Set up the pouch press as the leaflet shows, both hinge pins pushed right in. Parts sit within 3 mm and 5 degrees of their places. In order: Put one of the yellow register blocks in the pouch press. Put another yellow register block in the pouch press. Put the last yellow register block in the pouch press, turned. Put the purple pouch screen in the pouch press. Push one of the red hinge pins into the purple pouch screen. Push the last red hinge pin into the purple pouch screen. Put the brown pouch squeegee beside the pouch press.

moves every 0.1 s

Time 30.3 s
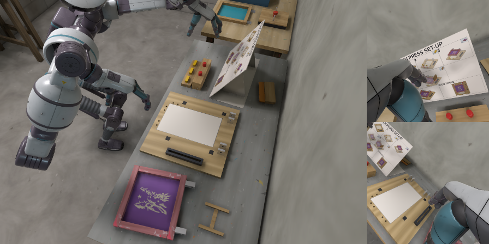C555 R447667391501600501600499497119t521486652i530630654m506630655e358700356 L524679512500600500400500503119t521514652i530370654m506370654e484686609

hold
R500498500 L500498500
R499494500e502496500 L500493500e499495499
R499488500e503491500 L499487500e498489499
R499482500e503485500 L499481500e497484498
R499477500e503480500 L499477500e497481497
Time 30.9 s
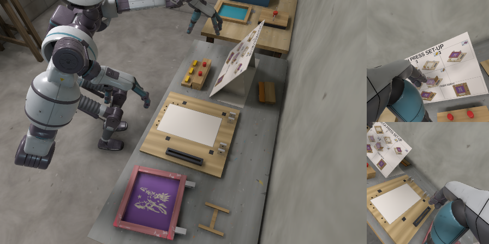C555 R446663391501600501600499497119t521486652i530630654m506630655e359697356 L524675512500600500400500503119t521514652i530370654m506370654e484682608

R499472500500500499500e503475500 L499472500500500499500e497478496
R500476500e501478500 L500476500e497480497
R500480500e500480500 L500479500e497482498
R500482500e500481500 L500482500e497483498
R500481500e500481500 L500481500e497482498
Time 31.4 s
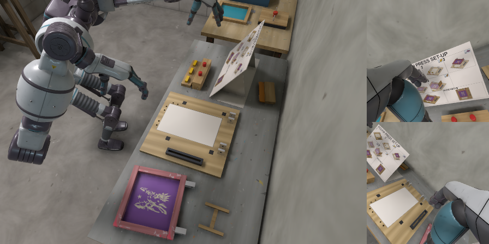C555 R446651391502600501600499497119t521486652i530630654m506630655e359686356 L524662512501600500400501503119t521514652i530370654m506370654e482672607

R500480500e501480500 L500480500e497481498
R500479500e500479500 L500479500e497481498
R500478500e500478500 L500478500e497480498
R500477500e500477500 L500477500e497479498
R500477500e500477500 L500476500e497478498
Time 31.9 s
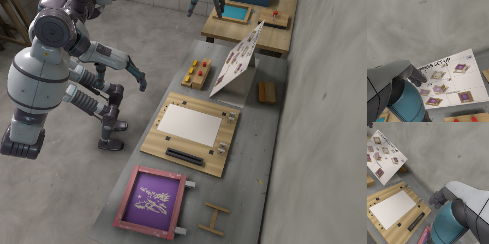C555 R446640391502600501600498497119t521486652i530630654m506630655e359675356 L524651512501600500400501503119t521514652i530370654m506370654e480662606

R500477500e500477500 L500477500e497479498
R500477500e500477500 L500477500e497479498
R500477500e500477500 L500477500e497480498
R500479500e499479500 L500479500e497481498
R500479500e499479500 L500479500e497481498
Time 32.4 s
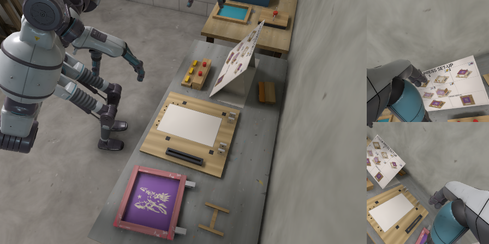C555 R446628391501600501600499497119t521486652i530630654m506630655e359663356 L524640512501600500400501503119t521514652i530370654m506370654e479652605

R500480500e499480500 L500480500e497482498
R500481500e500481500 L500481500e497484498
R500483500e500483500 L500484500e496486498
R501484500e499483501 L501484500e495486498
R501486500e499484501 L501486500e494485499
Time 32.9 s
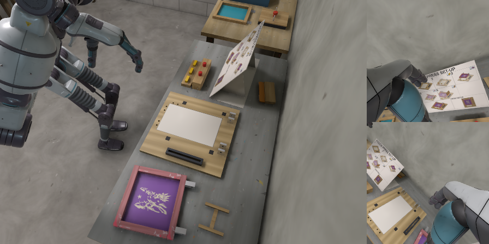C555 R446619391502600501600498497119t521486652i530630654m506630655e359654356 L524631512501600500400501503119t521514652i530370654m506370654e477644604

R501492500500500501500e500490501 L501493500e495491500
R501498500e503497501 L501500500500500501500
Re501501500 L501503499
hold
hold
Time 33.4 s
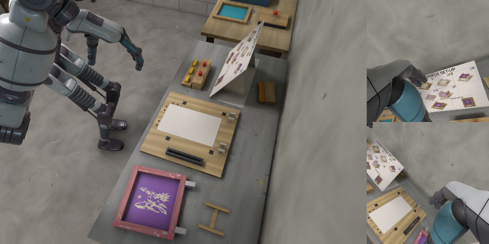C555 R447617391500600501600500497119t521486652i530630654m506630655e359652356 L524630512499600500400499503119t521514652i530370654m506370654e476642604

hold
L499498501
B500499500
B499496500
B499490501
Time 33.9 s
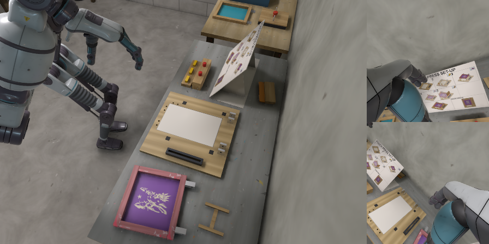C555 R447617391501600501600499497119t521486652i530630654m506630655e359651356 L524629512500600500400500503119t521514652i530370654m506370654e476642603

B498484501
B497479502
B496475502
B495471502
B495468502
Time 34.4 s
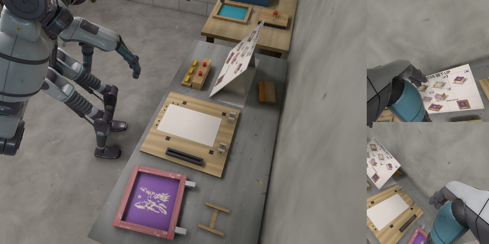C555 R446617380501600501600499497119t521486652i530630654m506630655e358651345 L522629502500600500400500502119t521514652i530370654m506370654e474642593

B495465503
B495462503
B494460503
B494460503
B494461503
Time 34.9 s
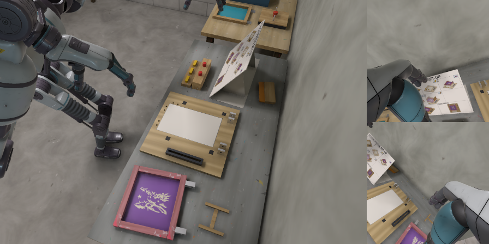C555 R444617362501600501600499498119t521486652i530630654m506630655e357651326 L519629485500600500400500501119t521514652i530370654m506370654e470642576

B494461503
B494463503
B495465503
B495468502
B496471502
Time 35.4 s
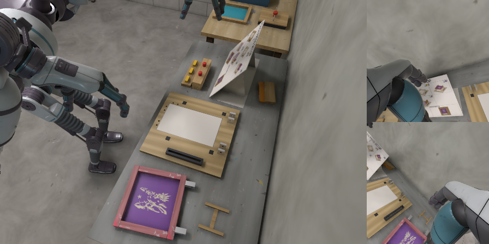C555 R442617345501600501600499499119t521486652i530630654m506630655e355651308 L516629469500600500400500500119t521514652i530370654m506370654e466642559

B496476501
B497481501
B498486501
B499490501
hold
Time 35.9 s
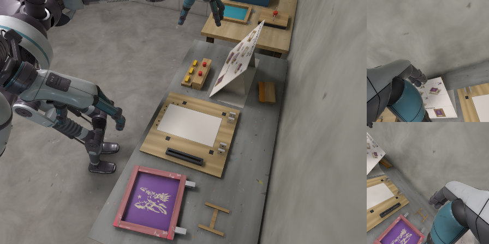C555 R441617336501600501600499500119t521486652i530630654m506630655e355651299 L515629460500600500400500500119t521514652i530370654m506370654e464642550

hold
hold
hold
hold
hold
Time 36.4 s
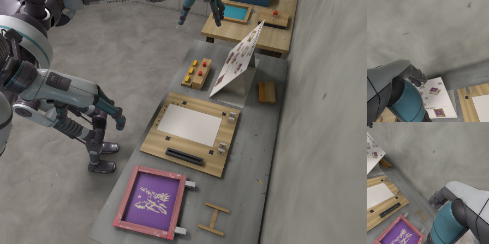C555 R441617336501600501600499500119t521486652i530630654m506630655e354651299 L515629460500600500400500500119t521514652i530370654m506370654e464642550

hold
hold
hold
hold
Lm500501500
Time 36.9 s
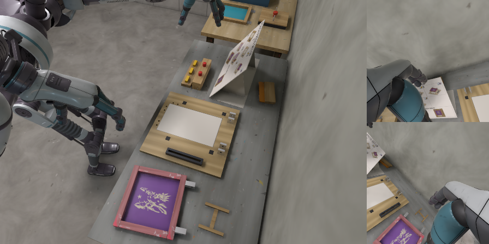C555 R441617336501600501600499500119t521486652i530630654m506630655e354651299 L515629460500600500400500500119t521514652i530370654m506370654e464642550

Li497500500m500518500
Li495500500m500549485
Li493500499m502566457
Lm503551443
Lm503523458
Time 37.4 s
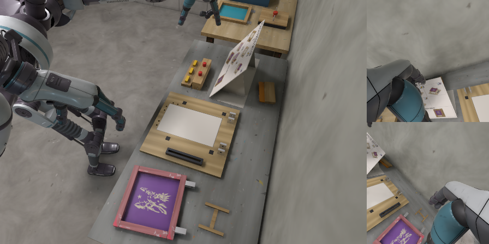C555 R441617336501600501600499500119t521486652i530630654m506630655e354651299 L515629460500600500400500500088t521514652i523371653m508440613e464642550

Li499500500
Lm500501494
hold
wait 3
Ri499500500m500492500
Ri496500500m500468494
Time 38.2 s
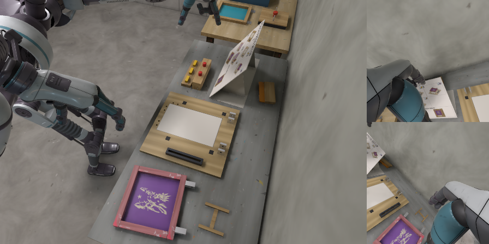C555 R441617336501600501600499500119t521486652i530630654m506628655e354651299 L515629460500600500400500500085t521514652i522371653m508445593e464642550

Ri493500499m501439471
Ri493500499m502438446
Rm502463453
hold
Rm501497491
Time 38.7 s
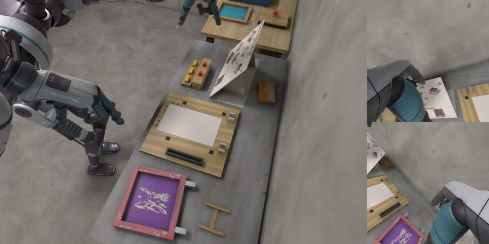C555 R441617336501600501600499499086t521486652i522629653m508555599e354651299 L515629460500600500400500500085t521514652i522371653m509445593e464642550

Rm501499494
hold
hold
Rm500500499
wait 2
Rt500502501i500492502 L499506502500503500500t500498501i499508502e498502508
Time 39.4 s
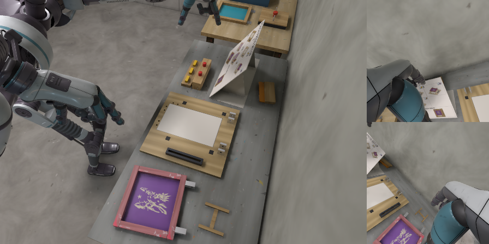C555 R441617336501600501600499500085t521486652i521629653m509554593e354651299 L515629460500600500400500500085t521514652i522371653m509445593e464642550

Rt500505501i500488502 L498512505500507500500t500495502i500511502e495503519
Rt500508501i500487501 L498520509500512500500t500492501i500513501e492505530
Rt500510501i500489500 L498525511499515500500t500490501i500511500e489505537
Rt500511501i500490500 L497532513499518500500t500490500i500510500e486510541
Ri500490500 L496533514499520500500t500490500i500510500e484518538
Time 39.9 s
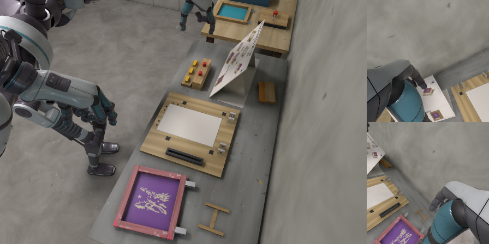C555 R441617336501600501600499500061t522500655i522609655m509554593e354652299 L513641465501600501403500524061t522500653i522391655m508445593e460644564

Ri500489500 L496535514499520500500t500490500i500510500e484526533
Rt500502498i500489500 L496535513499520500500t500490500i500511500e484529528
Rt500506499i500489500 L497536513499520501500t500489500i500511500e483530527
Rt500509499i500495500 L497534514499521501500t500490500i500505500e482530524
Rt499510500i500495500 L496535514499521501500t500490500i500504500e483535518
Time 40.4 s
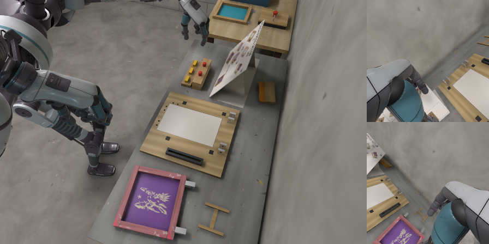C555 R441617336501600501600499500045t522509653i522594655m509554593e354652299 L511659471500600500417500556038t522484653i522405655m509445593e452657578

Rt499510500i500496500 L496535514499521500500t500490500i500503500
Rt500511500 L496535513499520500500t500497499i501507499m500500499
Rt500511500 L497533513499520500500t500501500i500501500m500500501
Rt501502500i501496500 L496535513499520500500t499500500m500500501
Rt501507499i502489498m500500497 L497535514499520500500t500497500i500502500
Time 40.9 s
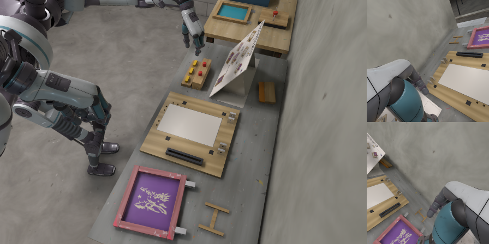C555 R441617336501600501600499500030t521522653i522589655m509554593e354651299 L509676478501600499442502582032t521479653i522408655m509446593e443671586

Rt500501500i500501500m499500500 L497535514499520500500t500489499i501511499m500500497
Rt499500500i499503500m500500501 L497534514500520500500t500498500i499500500m500500499
Rt500501501i499506501 L496534513500520500500i499496500m500500501
Rt500502500 L497534513500520501500
L497535513500520501500m500500501
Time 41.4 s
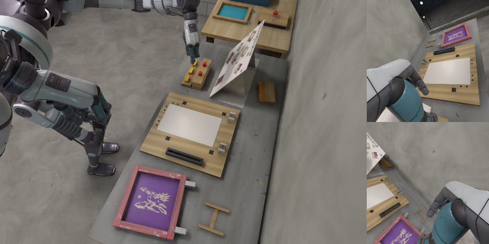C555 R441617336501600501600499500027t522525653i522590655m509554593e354651299 L507694484500600498474502597028t521476653i522409654m509446593e436680591

L497535513500520500500
L496534513500520500500e494510502
L496533513500520500500e495508500
L497534513500520500500e497509497
L497535512500521500500e498510495
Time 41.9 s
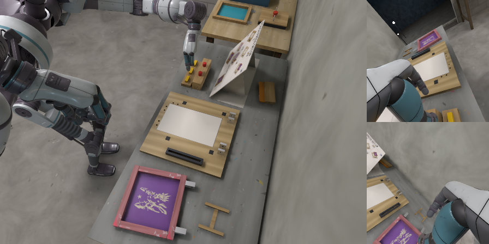C555 R441617336501600501600499499026t522526653i522590655m509554593e354651299 L506711491501600497510503599028t521476653i522408654m509446593e433685591

L497537512500520500500
L497537512500518500500
L498535508500512500500
L499531504501506500500
L500521501
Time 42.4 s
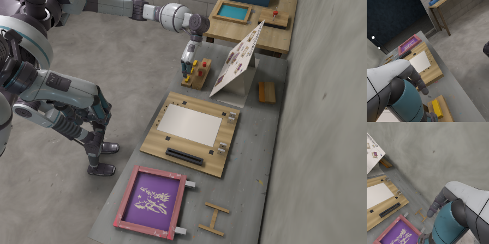C555 R441617336501600501600499500026t522526653i522590655m509554593e354651299 L504728495500600497532503595028t521476653i522408654m509446593e432691588

L500511500
L500503499500500500500
hold
L500500500
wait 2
L501509499499500500500
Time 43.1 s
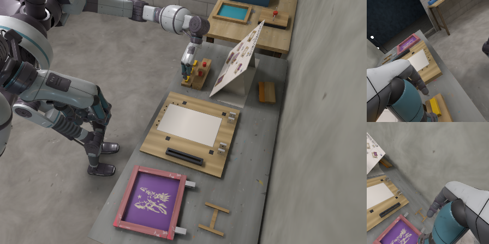C555 R441617336501600501600499500026t522526653i522590655m509554593e354651299 L504730495500600497532503595028t521476653i522408654m509446593e431693588

L502518497498500500500
L501521498498500500500
L501515499
L500508500
L500505500
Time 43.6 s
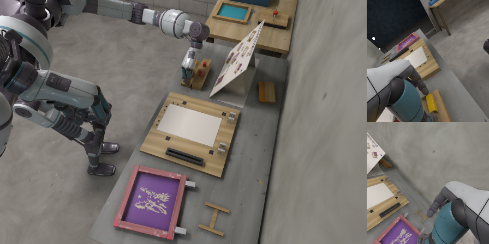C555 R441617336501600501600499500026t522526653i522590655m509554593e354651299 L505737494500600495532505595028t521476653i522408654m509446593e430696587

L500502500
hold
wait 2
Lt500498500i500501500
Lt500494500i500504500
Lt500491500i501508500
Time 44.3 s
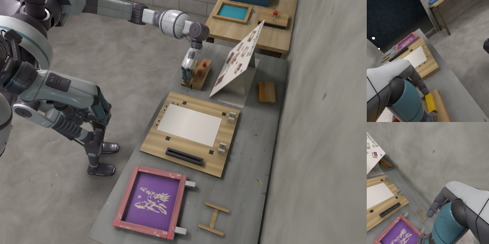C555 R441617336501600501600499500026t522526653i522590655m509554593e354651299 L505738494500600495532505595025t521473653i522411654m509446593e430696587

Lt500495500i501509500
Li500502499
Lt501490498i501508498m500500497
Lt501483496i502515496m500501496
Lt502481495i503517496m500501496
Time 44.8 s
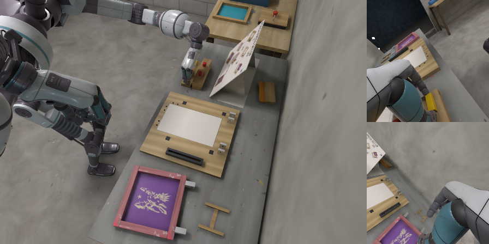C555 R441617336501600501600499500026t522526653i522590655m509554593e354651299 L505738494500600495532505595021t521471653i522412654m509446590e430696587

Lt502481495i503519496m500500496
Lm500500496
Lm500500496
Lm500500496
L500499500
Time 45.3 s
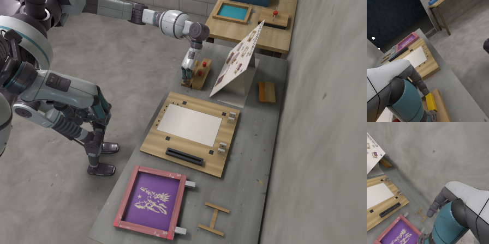C555 R441617336501600501600499500026t522526653i522590655m509554593e354651299 L505738494500600495532505595021t522471653i523412654m509446583e430696587

L500493500m500500496
L500485500e503492504
L500475500e505488504
L498469497m500499498e506488503
L492470485e506492498
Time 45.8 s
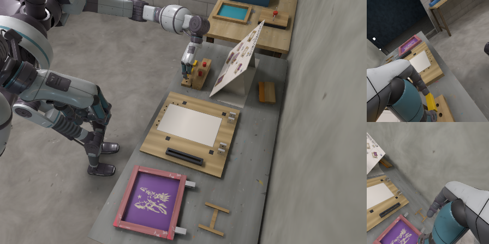C555 R441617336501600501600499500026t522526653i522590655m509554593e354651299 L504727494500600495532505595021t522471653i523412654m509446579e431692588

L485478471e507498492
L479488458e507503486
L476496453e507507483
L474501451e507510481
L475502451e508510479
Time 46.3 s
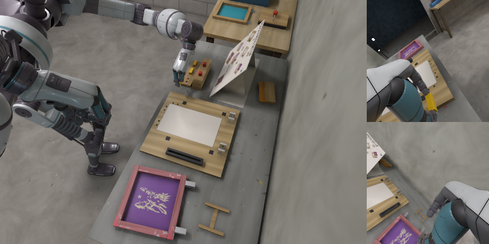C555 R441617336501600501600499500026t522526653i522590655m509554593e354651299 L493724472500600495532504595022t522471653i523412654m509445579e435694581

L475501451
L475500451
L474501450
L474501451
L474501451
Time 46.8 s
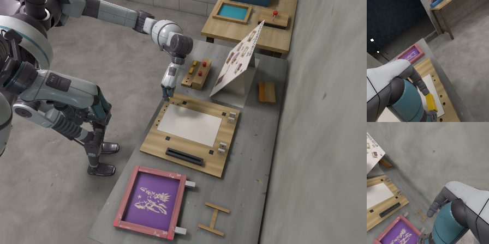C555 R441617336501600501600499499026t522526653i522590655m509554593e354651299 L481724447500600496532504595022t522471653i523412654m509445579e439699568

L475501451
L475501451
L475502452e508505468
L478508458
L483514467
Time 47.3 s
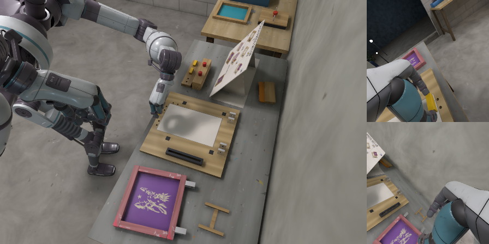C555 R441617336501600501600499499026t522526653i522590655m509554593e354651299 L469726424500600495532504595022t522471653i523412654m509445579e443702552

L490520481
L496520493
L500516500
L500509501
hold
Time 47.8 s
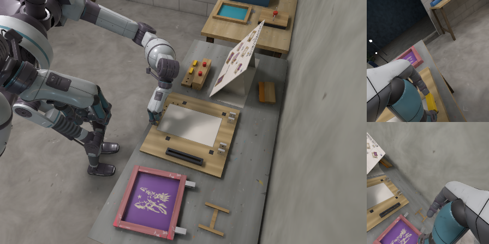C555 R441617336501600501600499500026t522526653i522590655m509554593e354651299 L467733420500600495532505595022t522471653i523412654m509445579e441706549

hold
hold
hold
hold
L501500500500499501500
L502500500499499501500
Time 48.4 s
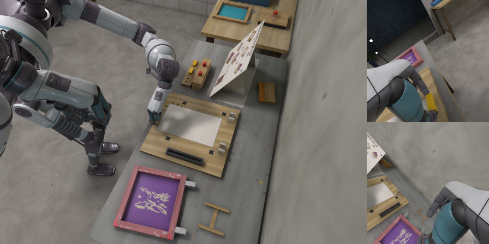C555 R441617336501600501600499500026t522526653i522590655m509554593e354651299 L467733420499600495531505595022t522471653i523412654m509445579e441706549

L502502500
L501505500
L500505500
L500505499
L500505500
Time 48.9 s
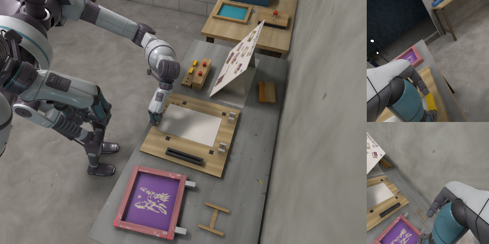C555 R441617336501600501600499500026t522526653i522590655m509554593e354651299 L468736420499600494531506595021t522471653i523412654m509445579e440707549

L500506500
L500506500
L500506500
L500505500
L500503500
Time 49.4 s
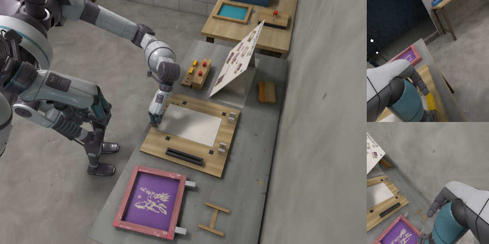C555 R441617336501600501600499500026t522526653i522590655m509554593e354651299 L468738420499600494531506595021t522471653i523412654m509445579e439709549

hold
hold
Lt503482496m500499500
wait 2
Lt501491498i501509498
Lt499500500i500501500m500501500
Lt500501500i500499500
hold
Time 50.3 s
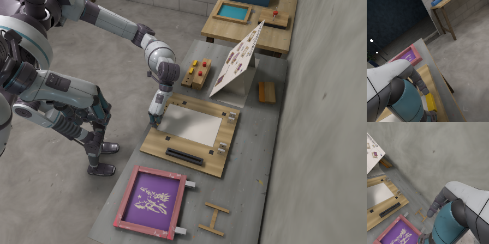C555 R441617336501600501600499500026t522526653i522590655m509554593e354651299 L467738420499600494531506595024t521472653i522410655m509445579e440708549

Lt500501500i500499500
Lt500502500
Lt500504500i500498500
hold
L500494501
L500481501t501504501i500501500
L504470506i500501500m500500503
L508468516t500501500m500500507
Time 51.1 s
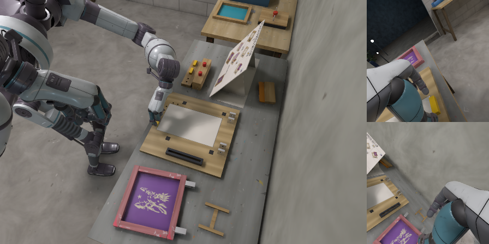C555 R441617336501600501600499500026t522526653i522590655m509554593e354651299 L468732421499600494531506595029t522477653i522409655m509445579e441706549

L514476530i499499500m500499509
L520487542m500500508
L524496550m500500506
L526499553m500501504e493489536
L525499552m500500502
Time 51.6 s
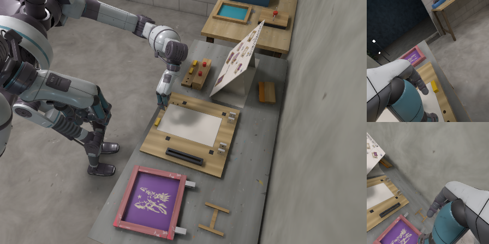C555 R441617336501600501600499500026t522526653i522590655m509554593e354652299 L478725441500600494531506595030t522477653i522408655m509446591e440701564

L525498552m500500502
L525499552
L526499552
L525499552
L525499552
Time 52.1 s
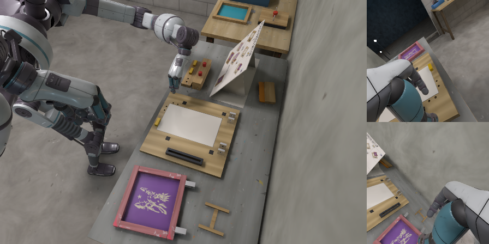C555 R441617336501600501600499500026t522526653i522590655m509554593e354652299 L490724468499600493531506595030t522477653i522408655m509446593e435697579

L525498552e494486523
L525498552
L526498552501500499500
L525498551
L525500551
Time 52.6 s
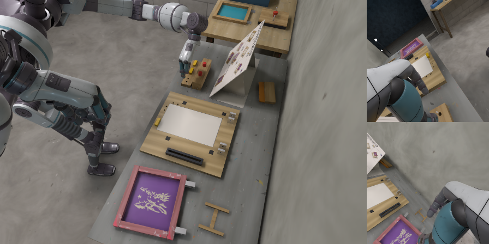C555 R441617336501600501600499500026t522526653i522590655m509554593e354652299 L503724494500600494531506595030t522477653i522408655m509446593e431691590

L525501550
L520508540
L511518522e498498504
L504522507
L501515501
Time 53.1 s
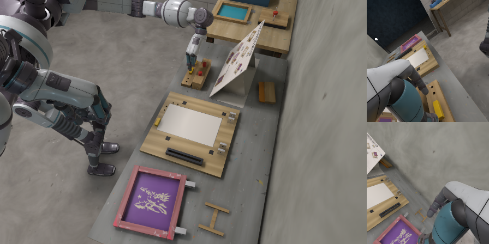C555 R441617336501600501600499500026t522526653i522590655m509554593e354651299 L511729511500600494531506595030t522477653i522408655m509446593e429689593

L500507500
hold
hold
hold
L500508500501501500500
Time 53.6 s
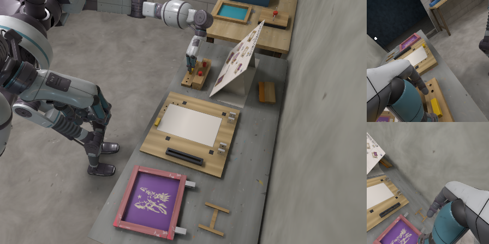C555 R441617336501600501600499500026t522526653i522590655m509554593e354651299 L511731511500600494531505595030t522477653i522408655m509446593e429690593

L500516500
L500518500
L500513500
L500507500
L500504500
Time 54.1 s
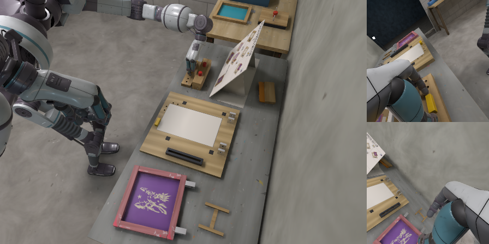C555 R441617336501600501600499500026t522526653i522590655m509554593e354651299 L511738511500600495532505595030t522477653i522408655m509446593e428692592

hold
hold
hold
Lt500497500i501504500
Lt500494500i501507500
Lt500491500i501510500
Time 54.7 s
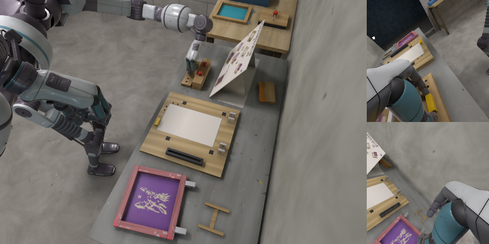C555 R441617336501600501600499500026t522526653i522590655m509554593e354651299 L511738511500600495532505595024t522474653i522412655m509446593e428692592

Lt500495500i500501500
Lt500495499i501506498m500500499
Lt501489498i502513497m500501496
Lt501483496i503519495
Li502518496m500500496
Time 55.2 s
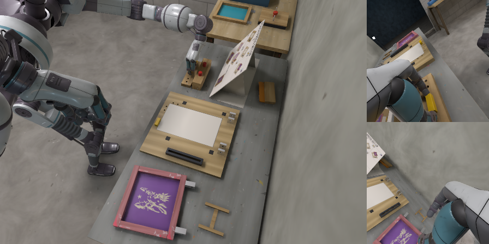C555 R441617336501600501600499500026t522526653i522590655m509554593e354651299 L511738511500600495532505595022t522472653i523414654m509446589e428692592

Lt501481496i502518496m500500496
Lm500500496
Lm500500496
hold
L500496500m500500496
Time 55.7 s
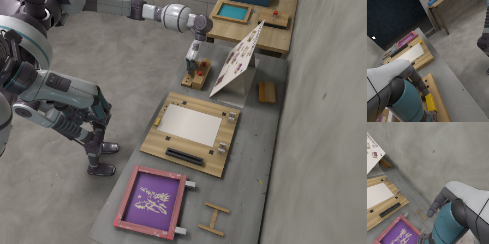C555 R441617336501600501600499500026t522526653i522590655m509554593e354651299 L511738511500600495532505595022t521472653i522414654m509446584e428692592

L500489500
L500479500m500499497
L499470499
L494469491
L486475476m500499498e505494499
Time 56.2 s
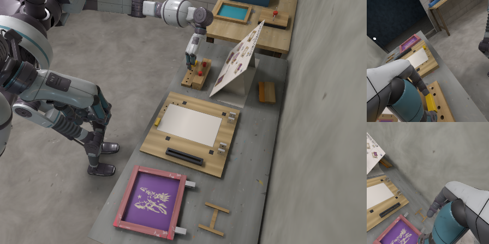C555 R441617336501600501600499500026t522526653i522590655m509554593e354651299 L509726509500600495532505595022t521472653i522414654m509445580e429689593

L479485460e505500495
L476494452
L474500450
L473501449
L473501450
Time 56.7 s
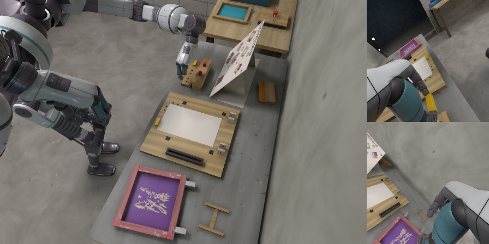C555 R441617336501600501600499500026t522526653i522590655m509554593e354651299 L497723484500600496532504595023t521472653i522414654m509444578e432692587

L473501449
L474501450e508508479
L473501449e509508477
L474501449e509508475
L473502449500500501500e509511473
